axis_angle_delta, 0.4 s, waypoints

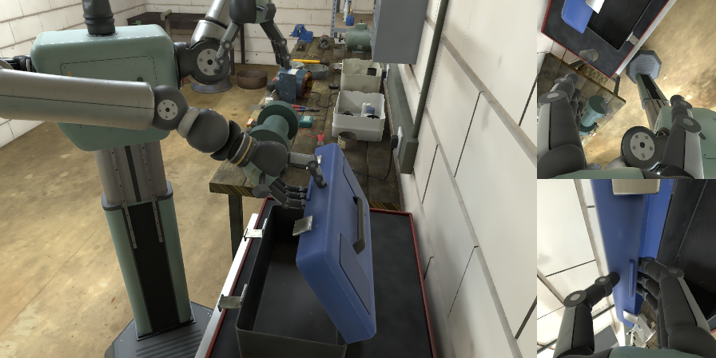R 540 324 1273, 28 79 -55, -24 -50 -83, 14, tips 0 -19 143, 23 12 147, 0 13 147, -23 15 148. L 289 293 1455, 0 0 -100, 0 -100 0, 126, tips 0 76 145, 23 -74 147, 0 -74 147, -23 -74 147. Camera 1087 12 1687, -79 31 -53, 37 93 0

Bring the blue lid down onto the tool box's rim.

right position: -2.0 -2.8 -3.2; rotation: -0.61 0.58 0.55 7.5; gripper: 6.8; thumb: 0.0 -3.2 0.0; index: 0.0 2.2 0.0; middle: 0.0 2.3 -0.1; ring: 0.0 2.2 -0.4
left position: 0.0 -0.1 0.0; rotation: 0.69 -0.72 -0.10 0.1
